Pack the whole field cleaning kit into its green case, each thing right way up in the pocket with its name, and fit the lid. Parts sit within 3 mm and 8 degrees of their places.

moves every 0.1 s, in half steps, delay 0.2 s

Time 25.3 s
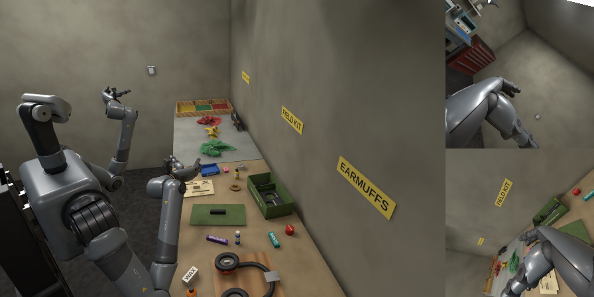C529 R458637478478496597591535522096t517487622i529606623m506607625r482607621e447685355 L359585566520490597598500480096t517513622i529394623m506393625r482393621e360677496

B510500490
L504500500 B523500478
R506502503 B537499466
L515504509 B549498456
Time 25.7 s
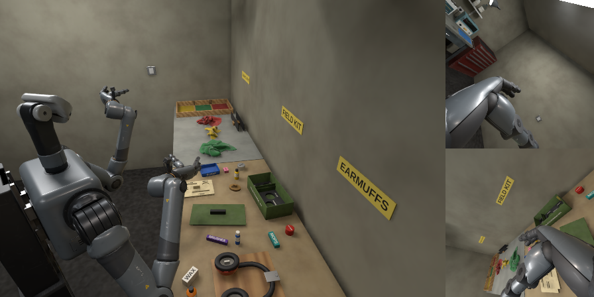C529 R460636478478496598591535521096t517487622i529606623m506607625r482607621e448685356 L361585567521489597598500479096t517513622i529394623m506393625r482393621e361677497

R510504505 B557497449
B561497447
B561497448
B559497450
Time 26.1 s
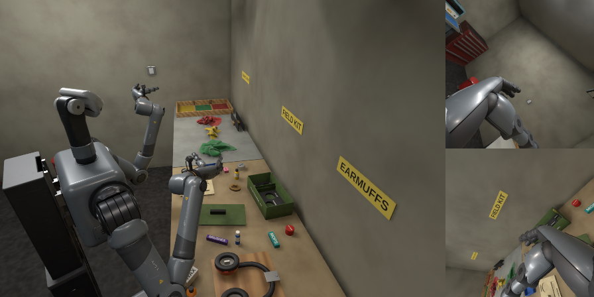C529 R487637479492497600593535509096t517487622i529606623m506607625r482607621e456684359 L403586581534490593594500466096t517513622i529394623m506393625r482393621e388677509

B553498454
B545498462
B534499471
B520499483
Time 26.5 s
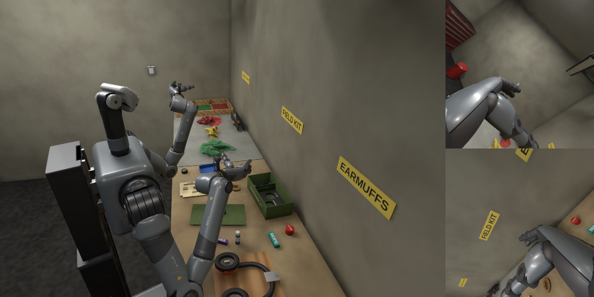C529 R517637476507497600593536495096t517487622i529606623m506607625r482607621e469684361 L448586589547490588588500453096t517513622i529394623m506393625r482393621e424677520

R490496499 L486496497
hold
hold
hold
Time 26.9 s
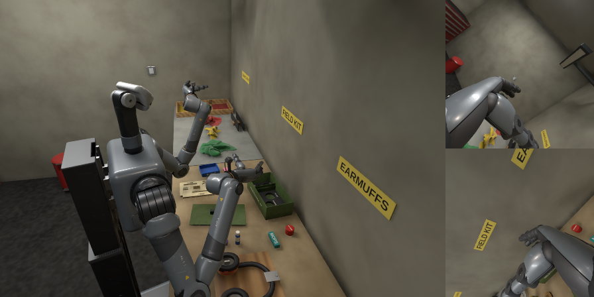C529 R525637474511497599593536491096t517487622i529606623m506607625r482607621e473684362 L462586590551490585586501449096t517513622i529394623m506393625r482393621e438677523

hold
R506502499
hold
hold
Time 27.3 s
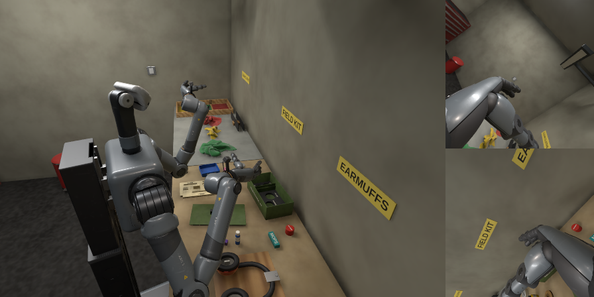C529 R525637474511497599593536491096t517487622i529606623m506607625r482607621e473685362 L461586590551490585586501449096t517513622i529394623m506393625r482393621e438677523

hold
hold
hold
Lm500510501r500504501
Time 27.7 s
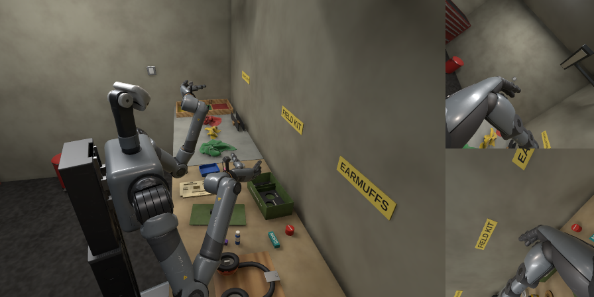C529 R524637474511496599593535491096t517487622i529606623m506607625r482607621e473684362 L460585590551490585586500449096t517513622i529394623m506393625r482393621e438677523

Lm500534493r502523500
Li500501500m500555472r505557482
Lm500550457r505560457
Lm500528462r503540451
